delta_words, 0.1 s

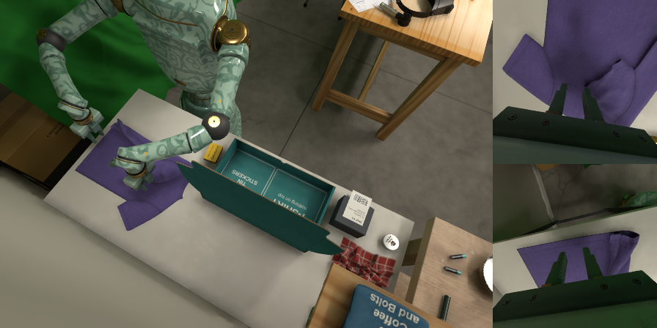R -588 1026 555, -5 100 -7, 47 9 88, 31. L -358 1024 351, -4 100 -7, 46 8 88, 29. Base. Camera 1864, 2 92 39, 100 -2 0

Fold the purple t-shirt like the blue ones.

R right 1 up 1 away 2 tipaway 0 L right 0 B500500500
